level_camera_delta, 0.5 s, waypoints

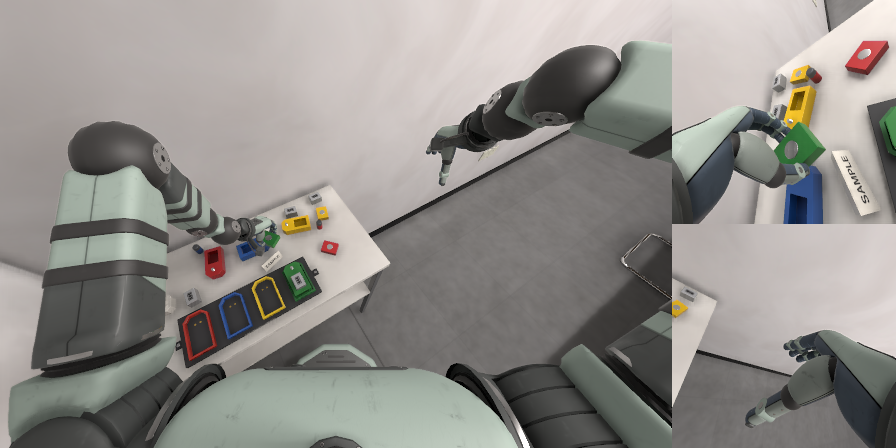R 223 340 386, 0 100 0, 0 0 100, 81, tips 13 -10 103, 18 89 104, 3 90 105, -11 90 102. L -226 646 379, -1 100 0, -39 0 -92, 38, tips 13 -13 104, 20 -64 105, 5 -64 105, -8 -35 47. Base. Head 0 56. Camera 1555, 0 83 56, 100 0 0

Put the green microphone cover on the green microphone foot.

R500500500 L584509399500558499485t502474493i499513497m499513496r500500500 B500500500
